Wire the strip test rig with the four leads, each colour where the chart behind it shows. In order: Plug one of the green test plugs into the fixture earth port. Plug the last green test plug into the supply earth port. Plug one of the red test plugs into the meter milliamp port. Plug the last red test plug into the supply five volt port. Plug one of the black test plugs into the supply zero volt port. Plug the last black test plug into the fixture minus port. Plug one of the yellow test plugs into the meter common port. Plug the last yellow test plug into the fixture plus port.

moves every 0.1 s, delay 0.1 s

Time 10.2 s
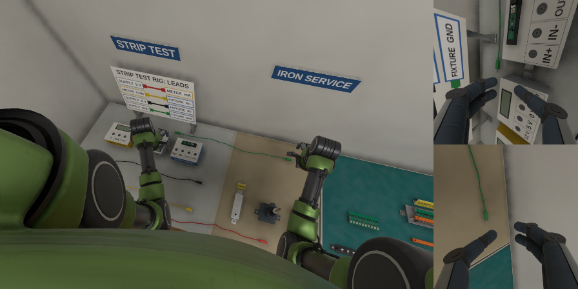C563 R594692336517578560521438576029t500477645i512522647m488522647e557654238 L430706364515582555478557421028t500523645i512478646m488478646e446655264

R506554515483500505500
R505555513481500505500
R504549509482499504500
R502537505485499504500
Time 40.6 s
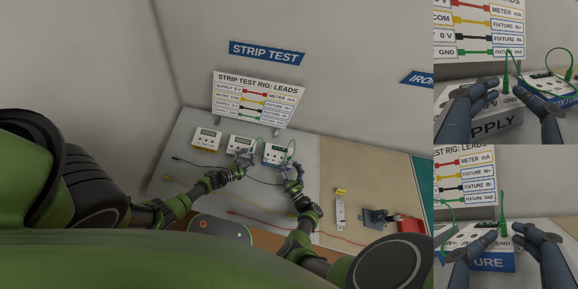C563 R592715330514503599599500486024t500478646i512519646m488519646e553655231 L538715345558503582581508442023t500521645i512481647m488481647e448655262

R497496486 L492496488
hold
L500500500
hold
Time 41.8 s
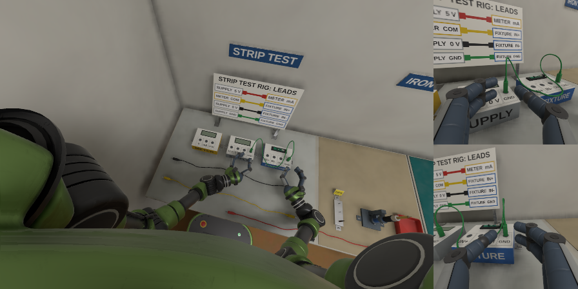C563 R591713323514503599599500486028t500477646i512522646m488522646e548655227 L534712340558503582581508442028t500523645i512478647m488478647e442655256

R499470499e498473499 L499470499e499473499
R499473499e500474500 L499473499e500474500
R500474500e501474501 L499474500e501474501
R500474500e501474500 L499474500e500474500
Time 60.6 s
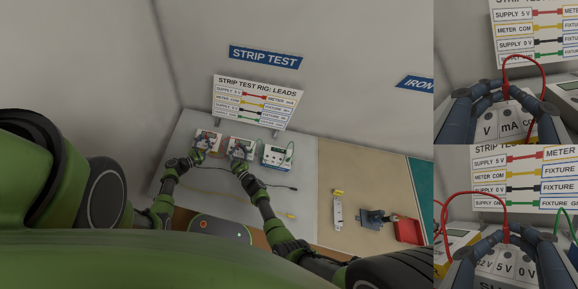C563 R527713356502504600600494498006t500489644i512513646m488512646e553655234 L483713369538505592590519462006t500512644i512487644m488491646e447655255

hold
hold
hold
R500504499 L499504498502500501500
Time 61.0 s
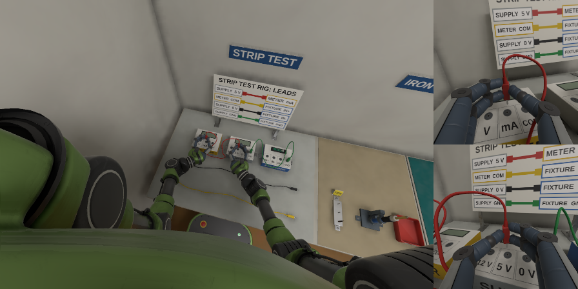C563 R527713356502504600600494498006t500489644i512513646m488511646e553655234 L483713369538505592590519462006t500512644i512487644m488491646e447655255

R501507499501500501500 L498507497
R501509499 L498509497502499501500t500477487i500514494m500519491
R501508500 L499508498
R500507500 L500508499
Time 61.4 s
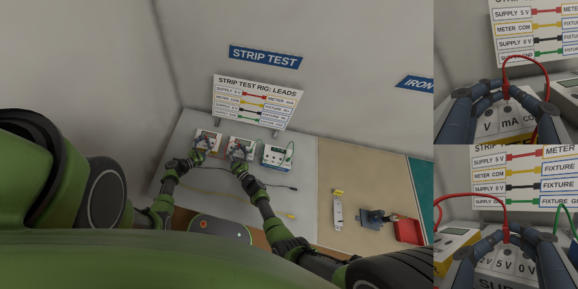C563 R527715356502504600600495498006t500489644i512513646m488511646e553655236 L483715368538504592590520462006t500512644i512487644m488491646e447655256

R500507499 L500507499t500483492i500511496m500516493
R500508499 L500508500t500485493i500509497m500515494
R500508499 L500508499
hold
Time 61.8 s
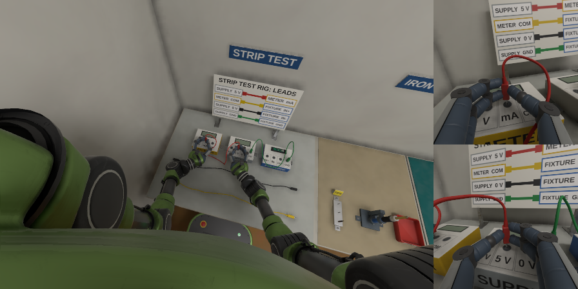C563 R527718356502503600600495498006t500489644i512513646m488511646e552654239 L483718368537503593591520463006t500511644i512486645m488490647e447655259

L500503499
Lt500483492i500512495m500517492
Lt500480490i500514494m500519491
Lt500478488i500516493m500521489
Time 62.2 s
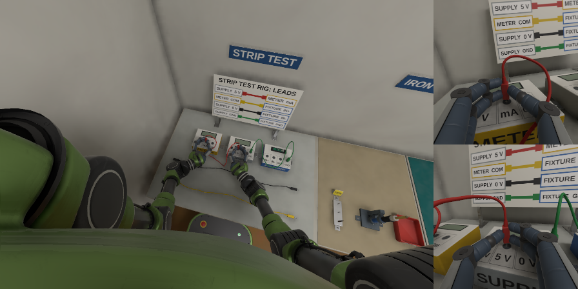C563 R527719356502503600600495498006t500489644i512513646m488511646e552654241 L483719368537503593591520463006t500511644i512485645m488489647e447655261

R500503499t500524488i500476488m500474486 L500501499t500475485i500519491m500524487
R500506499t500528484i500473485m500471483 L500504499t500471482i500523489m500527485
R500510499t500529483i500472485m500470482 L500508499t500471481m500528484
R500512499 L500511500
R500514499 L499513499
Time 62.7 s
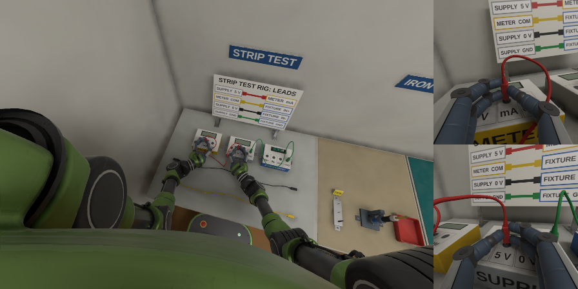C563 R527720357502503600600495498005t500489644i512512646m488511646e552654243 L483720369537503593591520463005t500510643i512485645m488489647e447655262

R500515498 L499513499
R500513499 L499512499499500501500
Rt500532479i500474486m500473486 L499512499
L499511499
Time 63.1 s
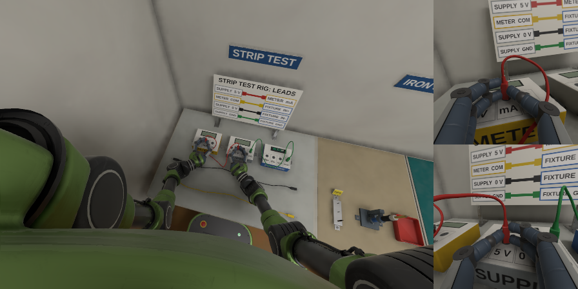C562 R527722358502501600600495498005t500489644i512512646m488511646e551653249 L483722370538502593591521463005t500509643i512485645m488489647e447655266

R500508498 L499507499
R500504498 L499503499
R500503498
L499503499
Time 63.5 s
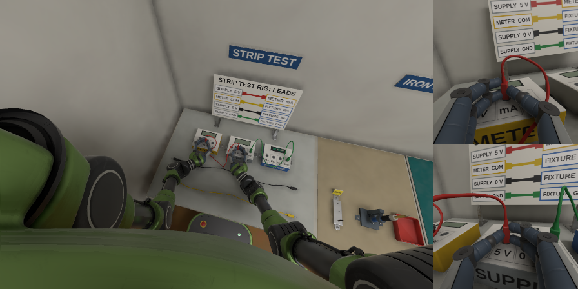C562 R527722358502502600600495498005t500490644i512513646m488512646e551654248 L483721370538502593590521463005t500509643i512485645m488489647e447655265

hold
hold
R500501499 L500500499500500500500
R500498499500500500500t500524486i500479490m500479490 L500498499t500472483m500528485
R500499499t500509496i500493497m500492497 L500499499t500480489i500518492m500520489
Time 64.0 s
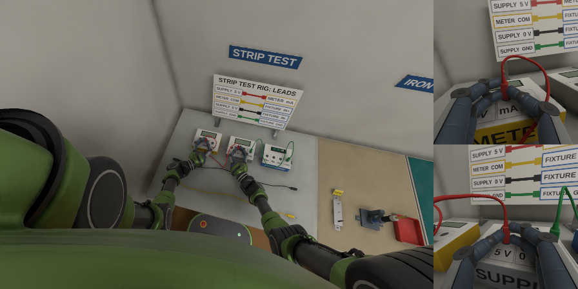C563 R527721357503503600600495498005t500490644i512513646m488512646e551654245 L483721369538503593590521463005t500509643i512485645m488489647e447655263

R500500499t500499500i500501500m500501500 L500500499t500496498i500506498m500505496
Rt500498500i500502500m500502500 L500500498501500500500t500509503i500498501m500494500
R500500498t500497500i500503500m500503500 L500500497t500510503i500497501m500492500
R500499495t500496500i500503500m500503500 L499499495t500511503i500496501m500492500
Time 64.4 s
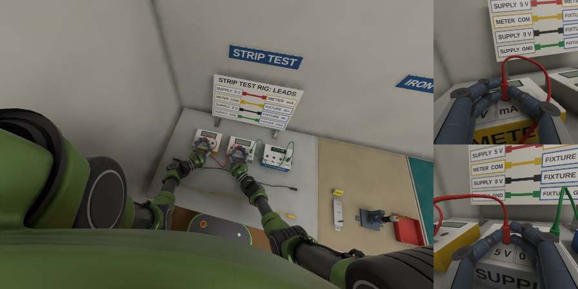C563 R527721356503503600600495498010t500488645i512515647m488514647e552654244 L483721368538503593590521463009t500512643i512484646m488488646e447655262

R500498491i500503500m500503500 L497498491t500506501m500495500
R500497482i500501500 L494497484t500501500i500499500m500499500
R500496474t500496500i500503500m500504500 L491496475t500502500i500497500m500497500
R500494465t500494501i500504500m500505500 L488494468
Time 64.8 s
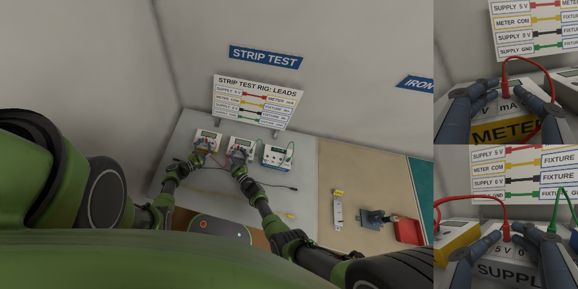C563 R527721353503503600600495498016t500484645i512518647m488517646e552654240 L482721365538502593590521463023t500521646i512481647m488481646e447655259

R499491462t500494501 L487492464
R499493471 L490493474
L495496486
hold
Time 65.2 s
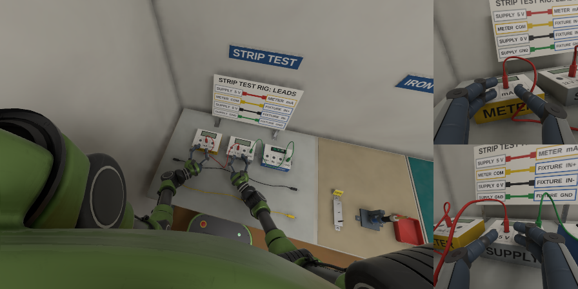C563 R527719342503503600600495498026t500478645i512521647m488521647e554655227 L478718355538502593590521463027t500523646i512478647m488478646e449654248

hold
R500500500
hold
L500498499
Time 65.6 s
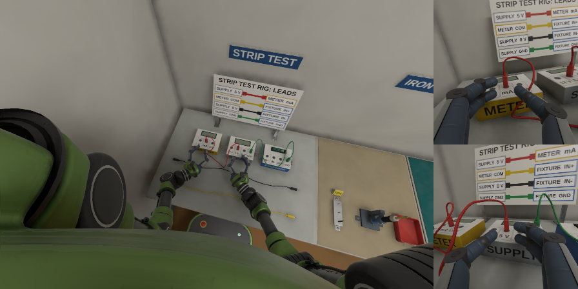C563 R527719341503503600600495498027t500478645i512522647m488522647e555655225 L478718354538502593590521463028t500523646i512478647m488478646e449654247

R500494499e500495501 L500494499e500495500
R500486499e500487501 L500486499e500487500
R500477500e500479500 L500478499e500478499
R500473499e500475499 L500472499e500474498
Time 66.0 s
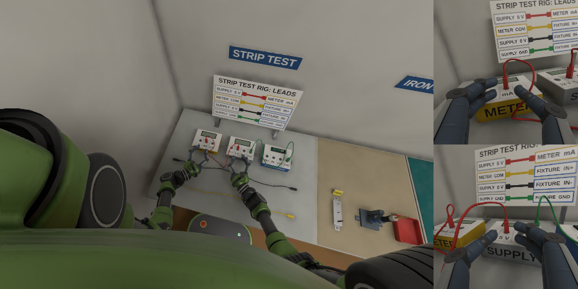C563 R527718341503502600600495498027t500478645i512522647m488522647e555655226 L478718354538502593590521463028t500523646i512478647m488478646e449654247

R500472499e500474499 L500472499e500474499
R500477499e499475503 L500477499e500475502
R500485499e499483504 L500486499e499483503
hold
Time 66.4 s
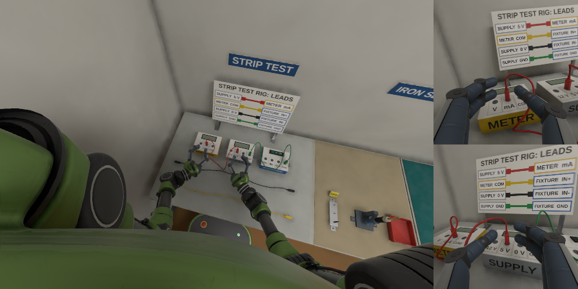C563 R527718341503503600600495498027t500478645i512522647m488522647e555655225 L478718354538502593590521463028t500523646i512478647m488478646e449654247

hold
hold
hold
R502485499505496498500 L501484498504504503500
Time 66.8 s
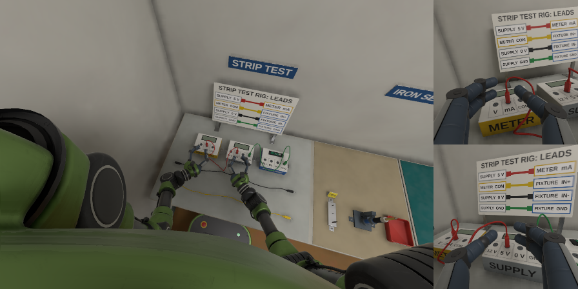C563 R527719341503503600600495498027t500478645i512522647m488522647e555655226 L478718354538502593590521463028t500523646i512478647m488478646e449654247

R503470498511492495500 L503469497508508507500
R506456495515486490500 L504455495511515515500
R508453490516481485500 L505452494511520522500
R513461487512479478500 L501459494508522528500
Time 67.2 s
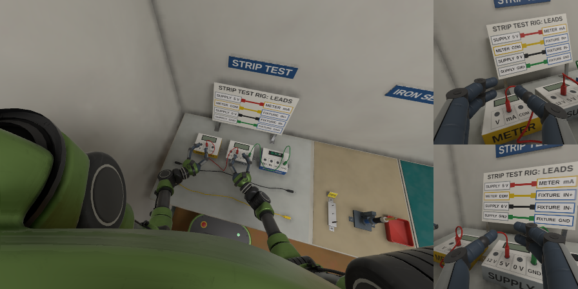C563 R528710341494493600599490505027t500478645i512522647m488522647e554654223 L479710354545499589585531457028t500523646i512478647m488478646e450653244

R517472487507479473500 L496470496505521532500
R524484487501481469500 L489482497501518535500
R530490487496483466500 L483489497498515536500
R537496484491486464500 L478495495495512535500
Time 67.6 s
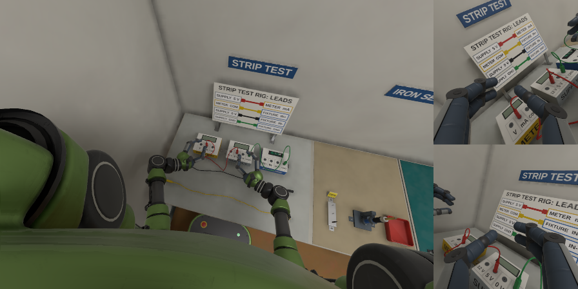C563 R532698337466488594588460527027t500477645i512522647m488522647e550654217 L478699352565513575555560442028t500523646i512478647m488478646e452653241

R541499481487490464500 L475498493494509534500
R546502478483493464500 L473502490492506533500
R549505475480496465500 L471505489491504532500
R553509474477499467500 L470510488489502530500
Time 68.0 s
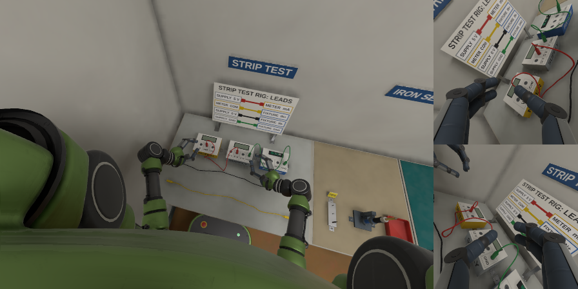C563 R546698330454519587560434546027t500477645i512522647m488522647e546653215 L470698350562544565519572433028t500523646i512478647m488478646e452653241

R555514473475501469500 L468515490488501528500
R556521473473503472500 L468522493486500526500
R556528474471505474500 L468528497485499525500
R554535477469506478500 L470536500483499523500
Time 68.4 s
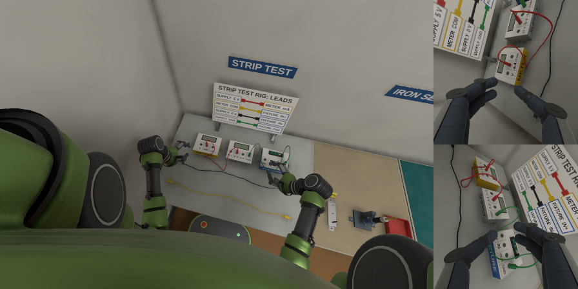C563 R565704320468558575534433566027t500477645i512522647m488522647e545653216 L459704346543571556493564423028t500523646i512478647m488478646e450653244

R551542480468506481500 L473542503481500521500
R547548483467506484500 L475549504479500519500
R543552484467505487500 L478552505478500518500
R537550486469504490500 L481550504478500515500
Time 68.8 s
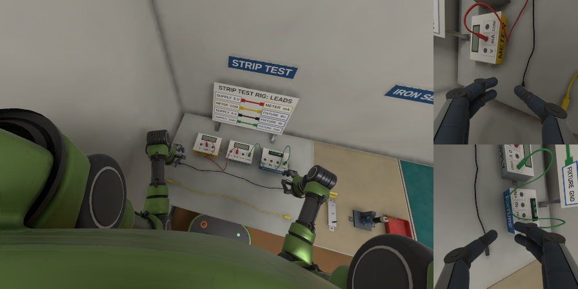C563 R584718311490587549526455585027t500477645i512522647m488522647e550655226 L448718347522590538479542412028t500523646i512478647m488478646e448655255

R530544487473503492500 L484544503480500513500
R521533489478502494500 L488533501484500509500
R513523491484501496500 L492523498488501507500
R506513494491500498500 L496512497493501504500
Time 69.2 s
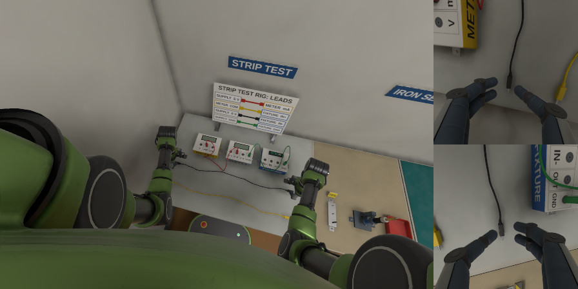C563 R596735305501599517527483595027t500477645i512522647m488522647e559654240 L442735347506599515474516405028t500523646i512478647m488478646e446654272

R502506496 L498505497496500502500
R501501498499500500500
hold
hold
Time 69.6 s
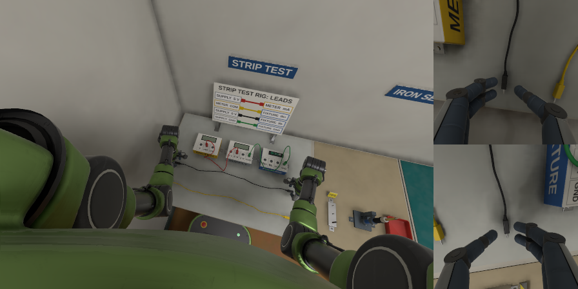C563 R597738304503600509527491596027t500477645i512522647m488522647e561653244 L441738346502600508473508404028t500523646i512478647m488478646e446653277

hold
hold
R500509502497500499500 L501509502498500502500
R500518503493500499500 L502517505496500504500
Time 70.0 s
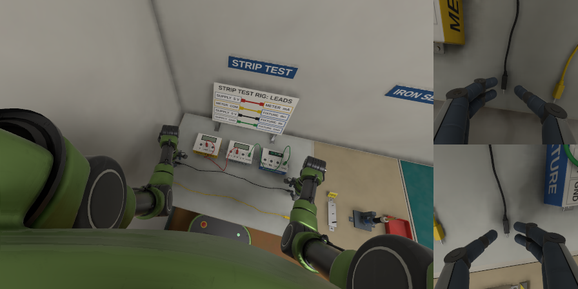C563 R598738304502600509527491596027t500477645i512522647m488522647e561653244 L441738346502600508474508404028t500523646i512478647m488478646e446653277

R499521504492500498500 L502520505495500505500
R499517503493500499500 L502517504495500504500
R499512501 L501513501497500503500
R500509499498500500500 L500510499
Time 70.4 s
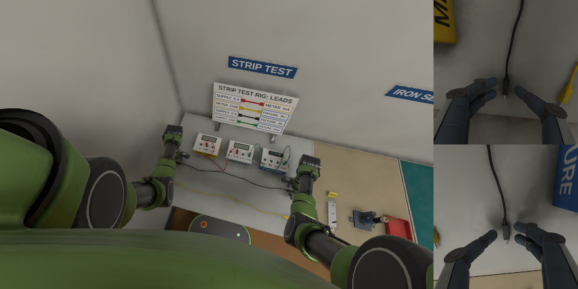C563 R598745305504600501527498596027t500477645i512522647m488522647e564652252 L441744348498600503473502404028t500523646i512478647m488478646e447651285

hold
R500502499
Lt500501500
Rt500504500i500496500m500496500 L500501499t500496500i500504500m500504500
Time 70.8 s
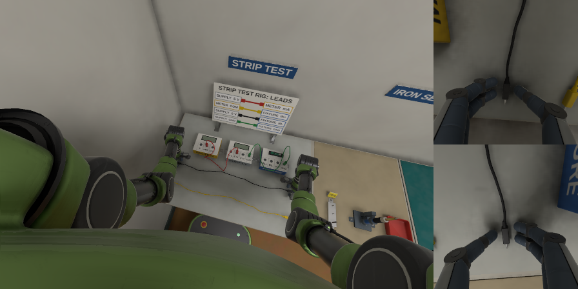C563 R598747305504600499527500596027t500478645i512522646m488522647e566651255 L441747348496600502473501404027t500522646i512478647m488478646e447651287

Rt500505500m500495500 Lt500495500i500505500
Ri500495500 Lm500504500
Rt500505500i500495500m500495500 Lt500494500i500506500m500505500
Rt500505500i500495500m500495500 Lt500495500i500506500
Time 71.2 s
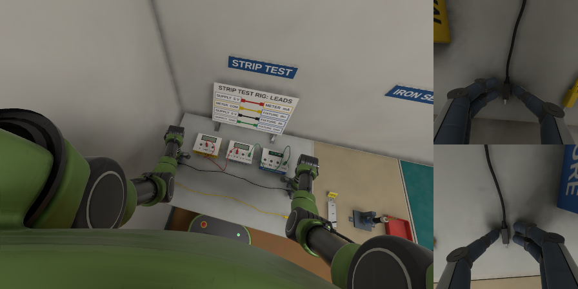C563 R598747306504600499527500596021t500481646i512521647m488518647e566651255 L441747348496600502473501404021t500519646i512479647m488481646e447651288

Rt500505500i500495500m500495500 Lt500495500i500506500m500505500
Rt500505500i500494500m500495500 Lt500494500i500507499m500505500
R499502497t500505500m500495500 Lt500494500i500507499m500505500
Rt500500499i500494500m500499500 Lt500499500i500507499m500499500
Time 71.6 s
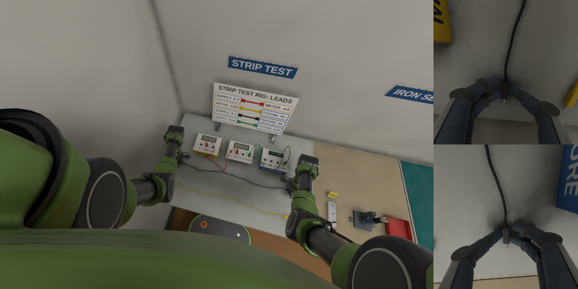C563 R598747306504600500527499596013t500486646i512519647m488513647e566651255 L441747348496600502473501404013t500513646i512481648m488486647e447651287

Rt500499499i500493499m500500499 Li500507499m500500499
Rm500500499 Lt500494497i500504498m500506497
Ri500492499 Lt500484492i500511495m500515494
Lt500475487i500518492m500521492
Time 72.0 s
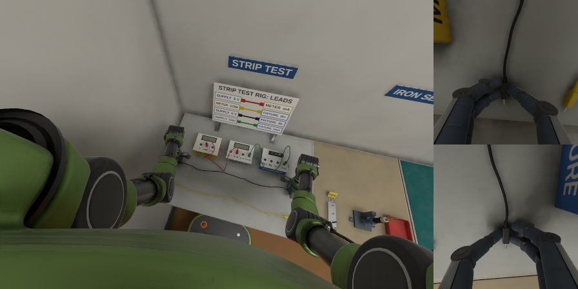C563 R598747306504600500527499596012t500486645i512518648m488513647e566651255 L441747348496600502473501404009t500512646i512485647m488486646e447651287

Rt500499500 Lt500475486i500521491m500521491
Ri500492499
Lm500522490
hold
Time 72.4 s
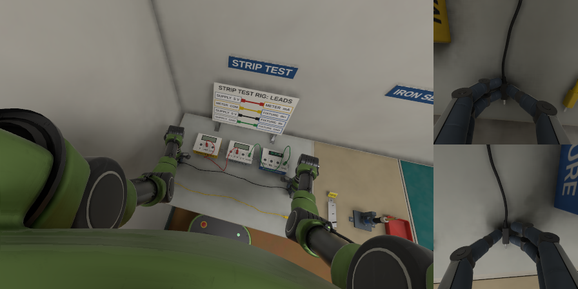C563 R598746306504600500527499596013t500485645i512517648m488513647e566651254 L441747348496600502473501404006t500509644i512485646m488487646e447651287

Ri500491498
hold
hold
Ri500492499
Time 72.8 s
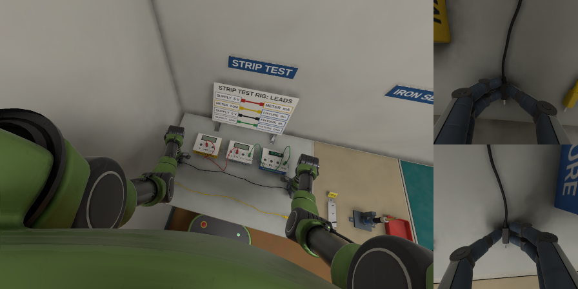C563 R598746306504600500527499596012t500485645i512514648m488513647e566651254 L441747348496600502473501404006t500509644i512485646m488487646e447651287

hold
hold
Ri500492499
Ri500491498
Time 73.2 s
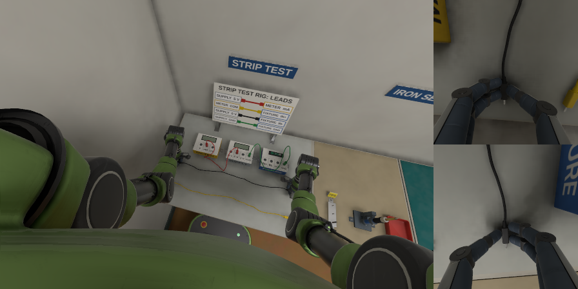C563 R598746306504600500527499596011t500485645i512513648m488513646e566651254 L441747348496600502473501404006t500509644i512485646m488487646e447651287

Rt500503499i500493497m500497499
Rt500513495i500486494m500490496
Rt500522489i500481491m500483493
Rt500524487i500479490m500481491
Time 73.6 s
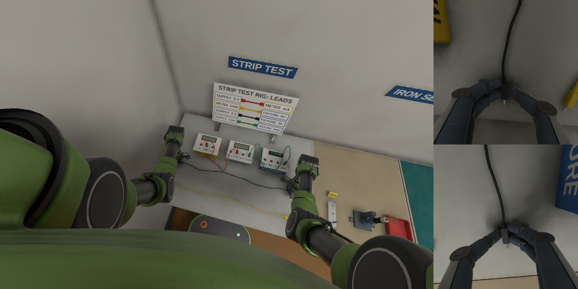C563 R598747306504600500527499596008t500486645i512510647m488512646e566651254 L441747348496600502473501404006t500509644i512485646m488487646e447651287

hold
Rt500521489i500478489
Rm500481491
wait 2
R497493500505500499500 L500495497504500501500
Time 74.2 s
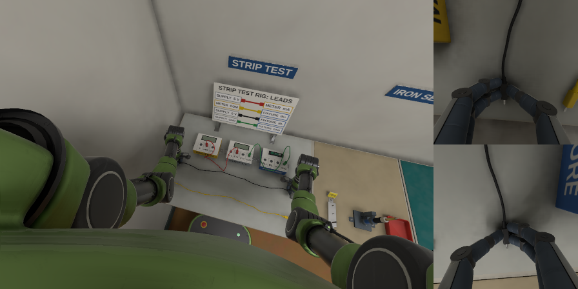C563 R598747306504600500527499596006t500488643i512510647m488511646e566651255 L441747348496600502473501404006t500509644i512485646m488487646e447651287

R494483503512502499500 L502487495508501501500
R489467504521503500500 L506475490514503502500
R484454503527504502500 L513466484517504501500
R477445500531505506500 L524459475519507501500
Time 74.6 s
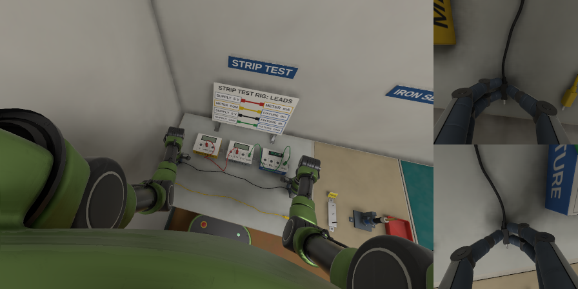C563 R596742307505599511529488595006t500488643i512510647m488511646e561653245 L442743347495599510472508404006t500509644i512485646m488487646e447653278

R472441500533506509500 L536456471519510500500
R469444502532506512500 L548458471518513499500
R469451506531506515500 L557462475516514497500
R472461510527506517500 L564468480515514495500t500477487
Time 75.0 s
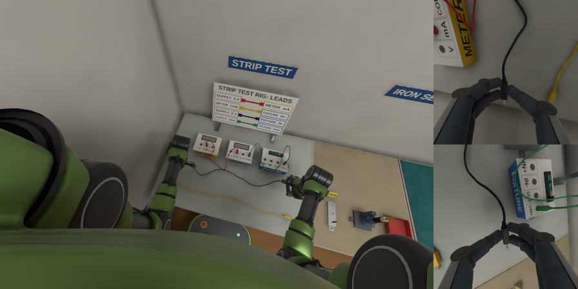C563 R587723309499589547537457582006t500488643i512510647m488511646e550655225 L453729340497595532462529412006t500509644i512485646m488487646e446655254

R475469513525506519500 L567473485515514493500
R479476514522506519500 L569478489515512491500
R482481515520507520500 L571480492515511489500
R484485514518507521500i500479490m500480490 L572482493515508486500
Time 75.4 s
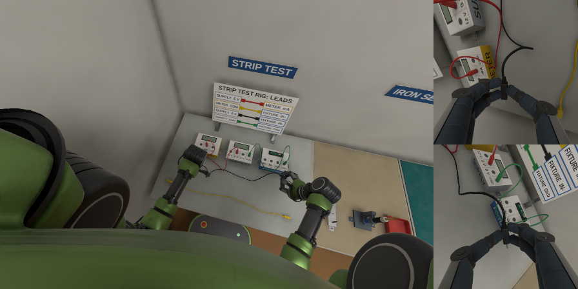C563 R578710314487569572553444563006t500488643i512510647m488511646e543653217 L476719334509587548452546426006t500509644i512485646m488487646e438653244

R485488514517507521500 L573483494516505483500
R485490512517507522500 L572484496517500479500
R485493511516508523500 L571484498517496474500
R487495509515509523500 L565485501515491469500
